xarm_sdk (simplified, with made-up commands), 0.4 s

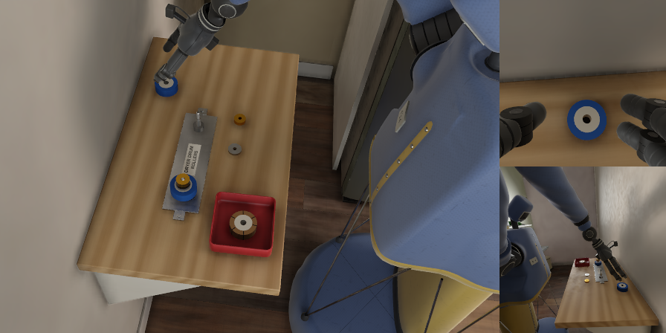R 701 -175 103, 56 -7 -82, -13 -99 0, 71, tips 0 -48 177, 15 46 178, -15 46 179. Base. Camera 436 722 968, 3 -59 -81, -99 -13 6
arm.set_servo_cartesian([701.0, -175.4, 102.8, 179.9, -34.7, -7.3])
arm.set_gripper_position(399)
arm.move_thumb(0.0, -47.7, 176.5)
arm.move_index(15.2, 46.3, 178.2)
arm.move_middle(-15.2, 46.3, 178.5)
base.move(0.0, 0.0, 0.0)

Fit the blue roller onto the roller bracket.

arm.set_servo_cartesian([707.3, -183.1, 88.3, 179.8, -35.8, -9.3])
arm.set_gripper_position(403)
arm.move_thumb(0.0, -48.3, 176.6)
arm.move_index(15.2, 47.1, 178.2)
arm.move_middle(-15.2, 46.7, 178.6)
